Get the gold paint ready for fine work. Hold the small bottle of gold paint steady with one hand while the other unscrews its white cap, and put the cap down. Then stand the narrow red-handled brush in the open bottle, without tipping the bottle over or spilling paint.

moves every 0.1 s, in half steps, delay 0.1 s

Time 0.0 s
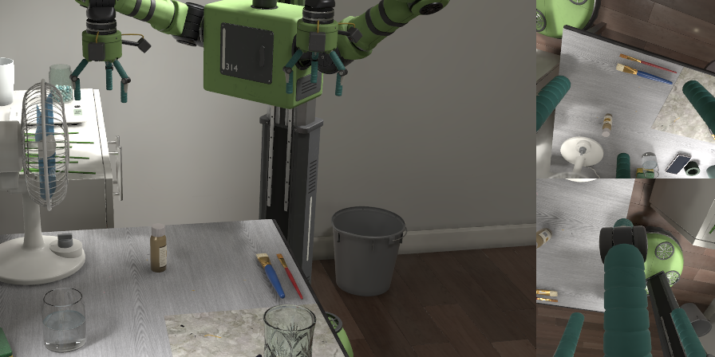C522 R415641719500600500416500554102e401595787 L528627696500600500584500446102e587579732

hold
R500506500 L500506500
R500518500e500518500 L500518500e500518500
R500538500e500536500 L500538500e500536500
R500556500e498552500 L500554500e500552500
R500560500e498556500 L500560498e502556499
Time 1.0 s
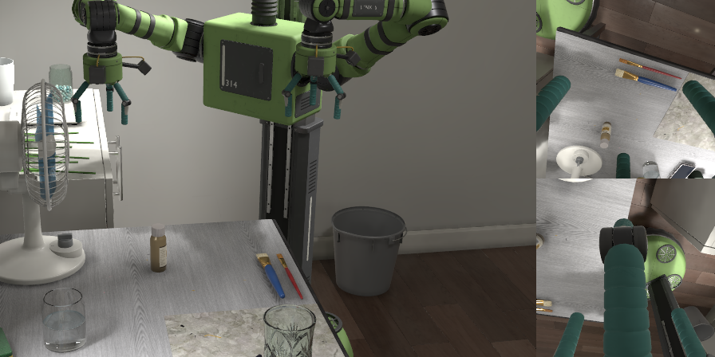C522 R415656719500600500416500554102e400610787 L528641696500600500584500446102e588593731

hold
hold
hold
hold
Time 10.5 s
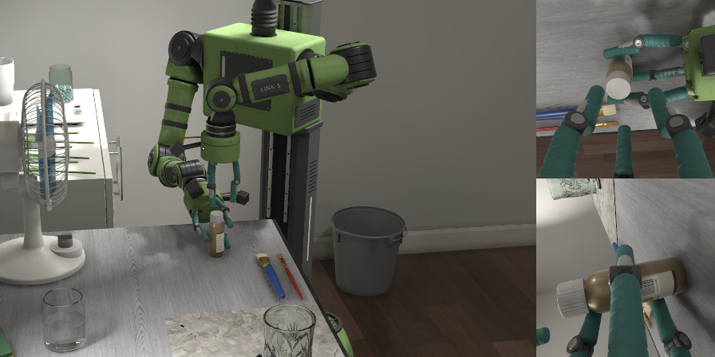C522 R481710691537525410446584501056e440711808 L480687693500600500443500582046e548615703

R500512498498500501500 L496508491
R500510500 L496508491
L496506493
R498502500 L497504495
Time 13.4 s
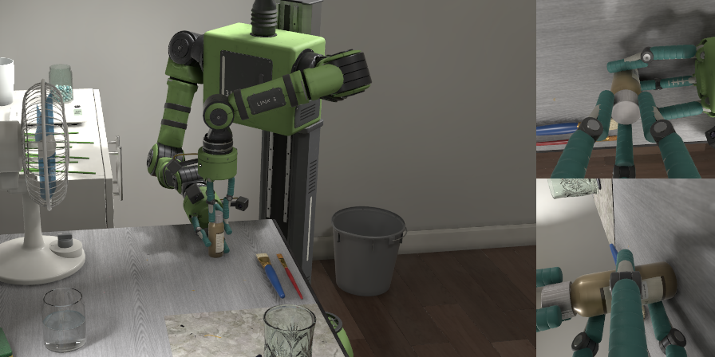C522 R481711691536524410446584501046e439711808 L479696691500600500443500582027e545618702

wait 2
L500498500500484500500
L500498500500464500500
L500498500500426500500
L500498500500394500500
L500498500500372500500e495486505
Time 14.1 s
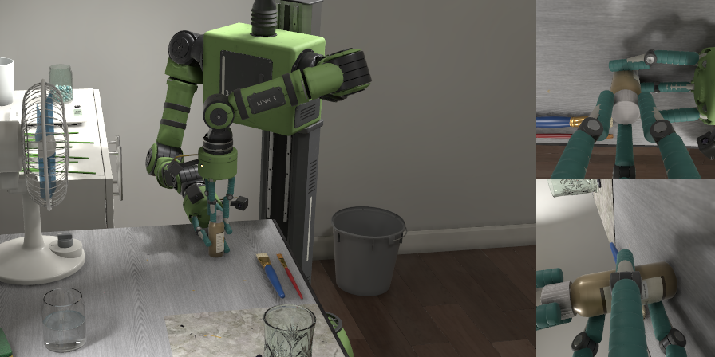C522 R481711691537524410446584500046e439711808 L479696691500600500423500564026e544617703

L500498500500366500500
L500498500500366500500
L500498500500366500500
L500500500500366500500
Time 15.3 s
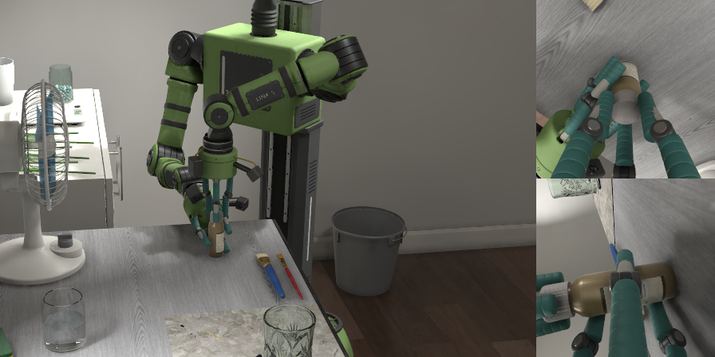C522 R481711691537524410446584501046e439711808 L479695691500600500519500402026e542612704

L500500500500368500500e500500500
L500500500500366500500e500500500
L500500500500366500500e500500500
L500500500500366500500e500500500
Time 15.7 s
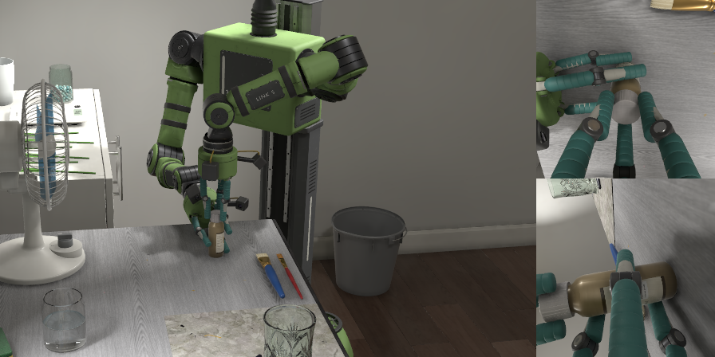C522 R481711691537524410446584501046e439711808 L479695691500600500585500447026e542612704

L500500500500366500500e500500500
L500500500500366500500e500500500
L500500500500366500500e500500500
L500500500500366500500e500500500
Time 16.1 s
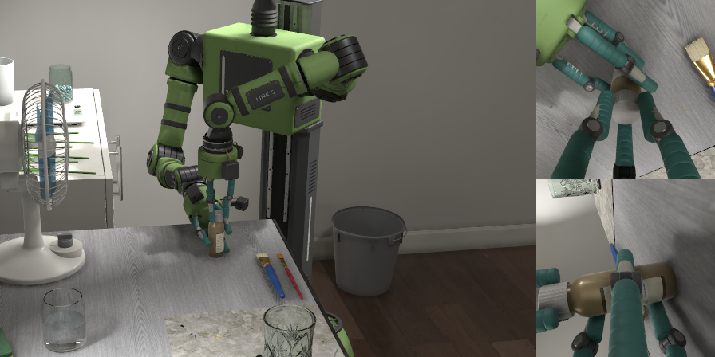C522 R481711691537524410446584500046e439711808 L479695691500600500597500526026e542612705

L500502500500366500500e500500500
L500502500500366500500e500500500
L500502500500374500500e500500500
L500502500500412500500
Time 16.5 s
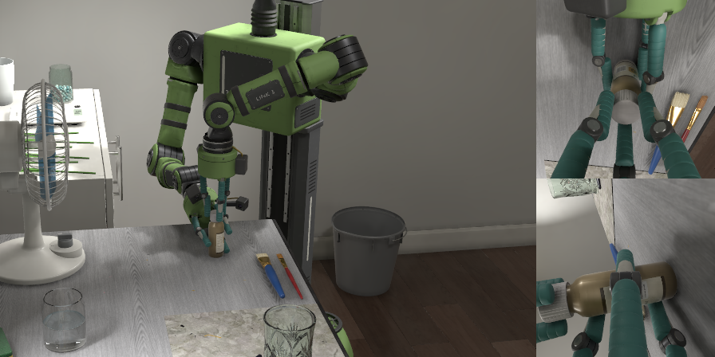C522 R481711691537524410446584501046e439711808 L479695691500600500547500588026e542612705

L500502500500456500510
hold
hold
hold
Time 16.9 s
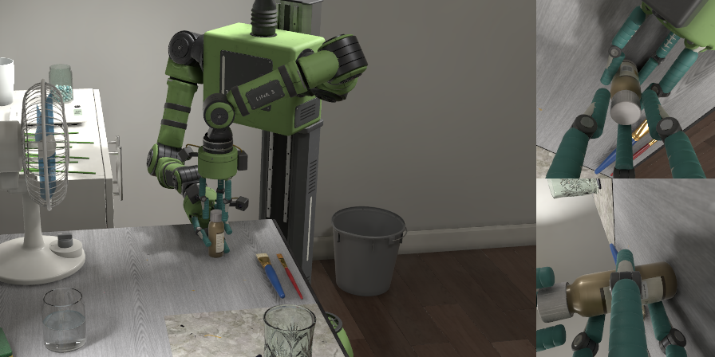C522 R481711691537524410446584500046e439711808 L479695691500600500520500598037e542611705

L500500500500504500500
L500498500500516500500
L500496500500534500500
L500496500500566500500
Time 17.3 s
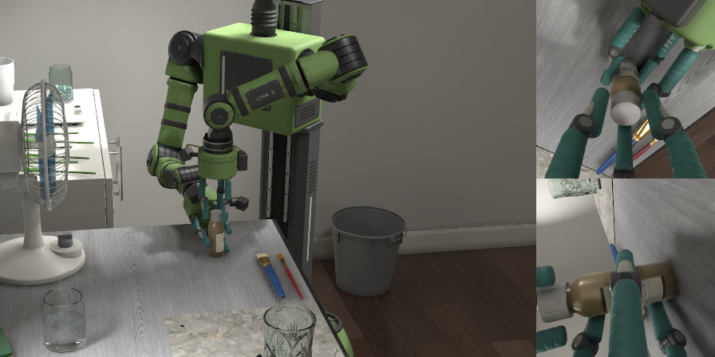C522 R481711691537524410446584500046e439711808 L479695691500600500525500597037e542612705

L500498500500594500500
L500500500500612500500e510520492
L500500500500618500500
L500500500500620500500
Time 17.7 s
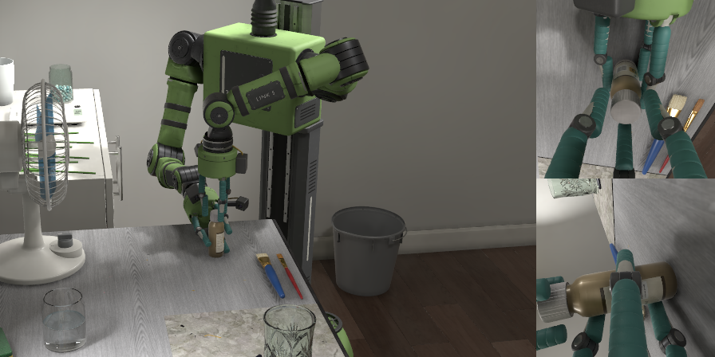C522 R481711691537524410446584501046e439711808 L479695691500600500573500568037e544614703

L500500500498614500500
L500502500498580500500
L500500500500540500500
hold
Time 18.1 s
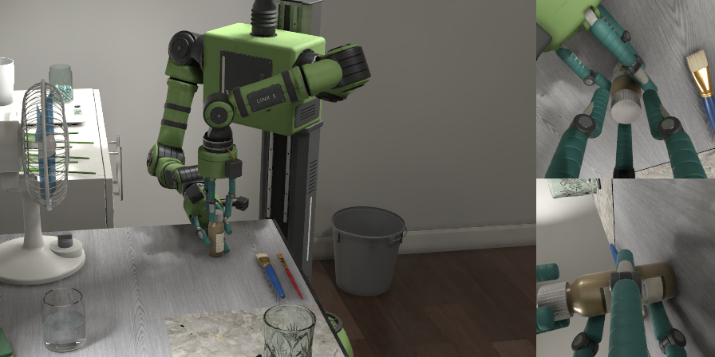C522 R481711691537524410446584500046e439711808 L479695691500600500599500514037e544616703

hold
hold
L500500500500500500476
hold
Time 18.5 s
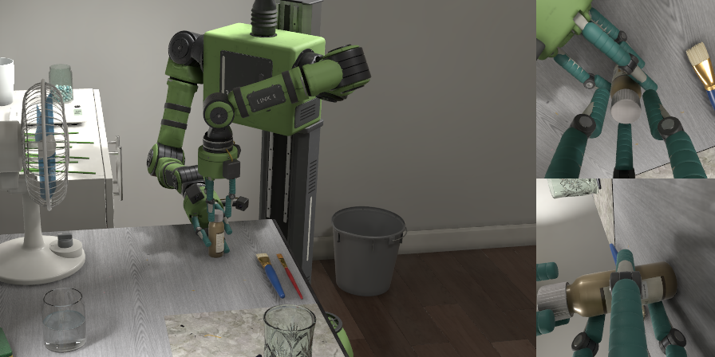C522 R481711691537524410446584500046e439711808 L479695691500600500599500512034e544616703

hold
hold
L500500500500494500500e502506499
L500500500500464500500e500500500
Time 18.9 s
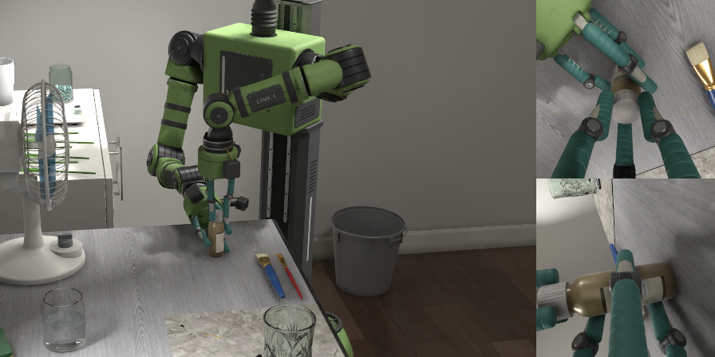C522 R481711691537524410446584501046e439711808 L479695691500600500599500512026e544616703

L500500500500432500500
L500500500500408500500
L500500500500400500500e495488505
L500500500500398500500
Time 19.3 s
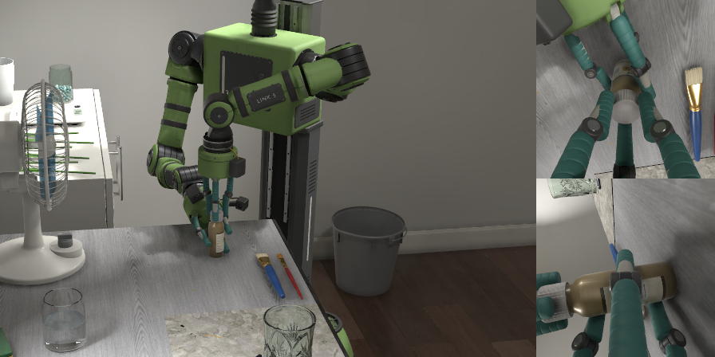C522 R481711691537524410446584500046e439711808 L479695691500600500582500557026e544615703

L500500500500398500500
L500500500500400500500
L500500500500404500500e493486504
L500496500500434500500
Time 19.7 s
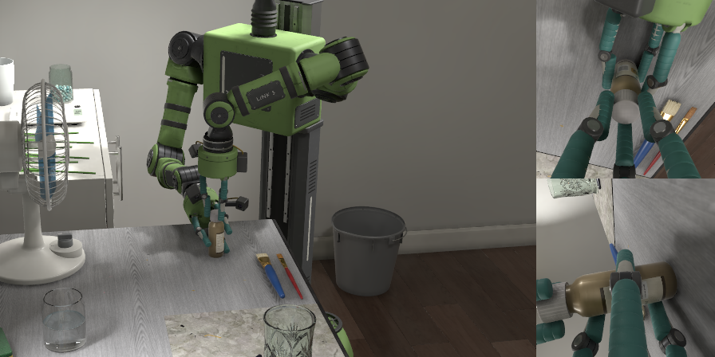C522 R481711691537524410446584501046e439711808 L479695691500600500534500594026e543612704

L500492500500466500500
L500492500
hold
hold
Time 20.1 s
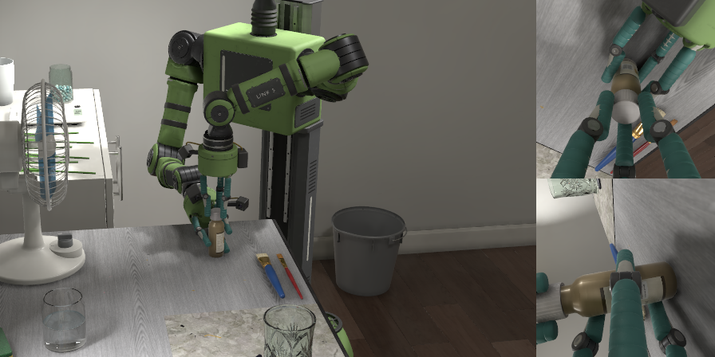C522 R481711691537524410446584500046e439711808 L479694691500600500520500598026e543611705

hold
L500488500
L503478497500506500500
L517468473500528500500
L536470445500554500500
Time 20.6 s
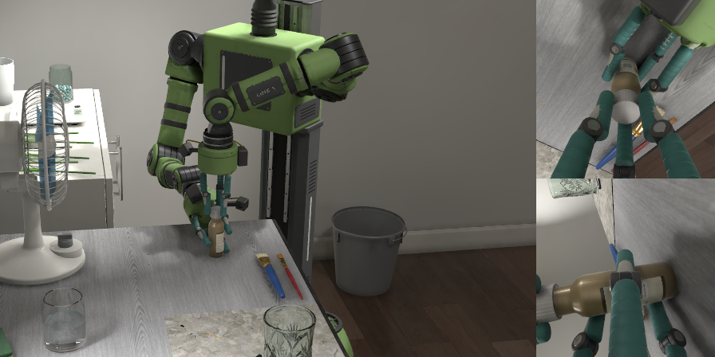C522 R481711691537524410446584500046e439711808 L479691691500600500522500598026e544610705

L551484422500570500500
L556506417500578500500
L553532420498578500500
L547552429498580500500
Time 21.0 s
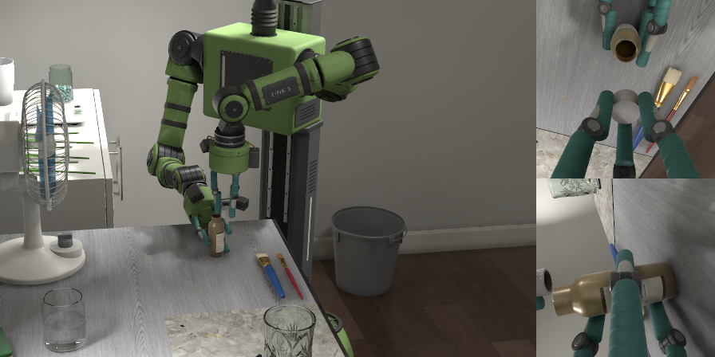C522 R481711691537524410446584501046e439711808 L488689678500600501560500580026e551615704

L539572442498578500500
L530586454498576500500e490532489
L520596468498566500500e471516493
L511596480498552500500e451502496
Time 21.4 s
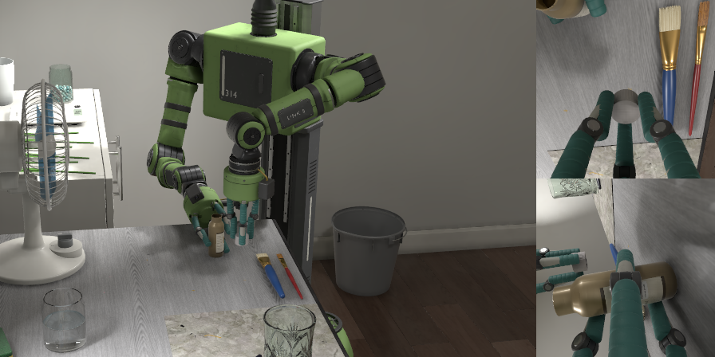C522 R481711691536524410446584501046e439711808 L495702668500600500590500544026e550621701

L504574491500530500500e455498499
L503548495500514500500e465494501
L500522498e479496501
L502512500e489496501
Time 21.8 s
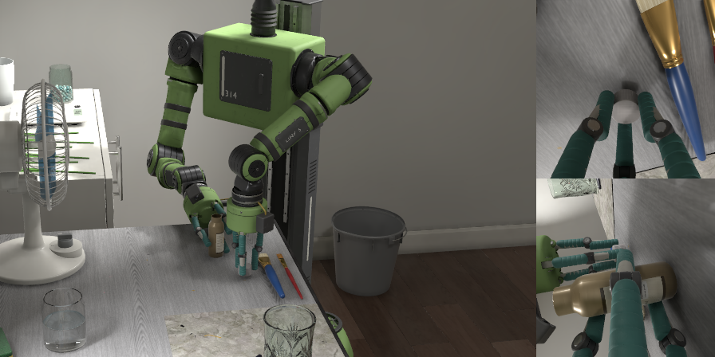C522 R481711691537524410446584501046e440711808 L496715666500600500596500527026e543621701

hold
R500500500 L500502500498500500514
hold
L500500500500500500500
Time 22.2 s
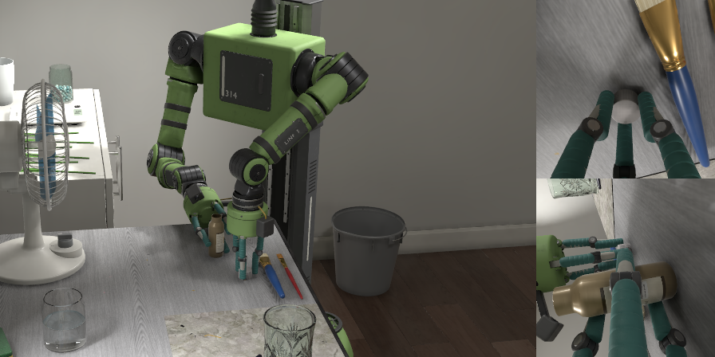C522 R481711691537524410446584501046e439711808 L496716666500600500596500527038e542620701

hold
hold
hold
L500482500
